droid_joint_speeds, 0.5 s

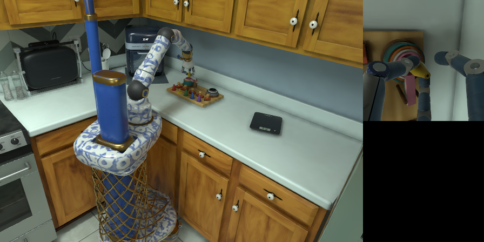R joints 12 39 10 82 6 29 37, 725 -28 123, 53 10 -84, 60 -75 28, 26, tips 0 -15 146, 23 13 147, -18 12 149. Torso joints 580. Base. Camera -1049 -700 795, 81 32 -50, 40 -92 4

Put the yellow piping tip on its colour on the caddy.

[0.76, -0.21, 0.68, 0.65, 0.20, -0.06, -1.08, 0.92, 0.000, 0.000, 0.000, 0.000, 0.000, 0.000, 0.000, 0.000, 0.000, 0.000, 0.000, 0.000, 0.000]
